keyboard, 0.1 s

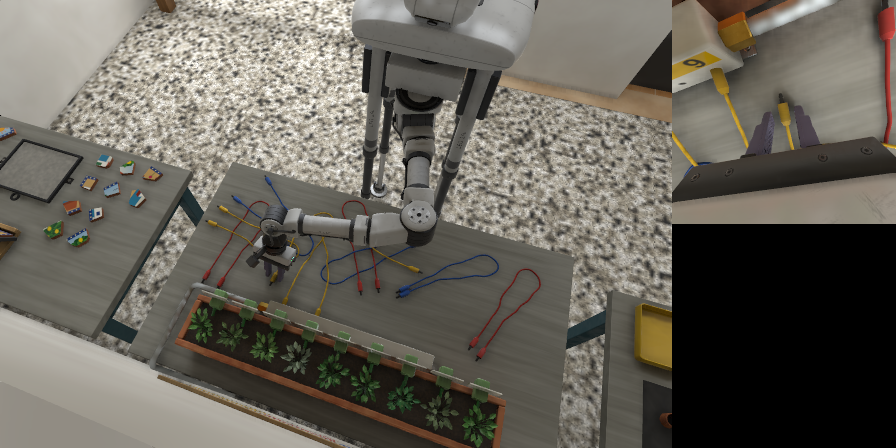R -215 1148 429, -13 94 -31, -91 1 42, 29. Base. Camera 1169, -3 89 46, 100 3 0

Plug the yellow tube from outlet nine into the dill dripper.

> f1 w1
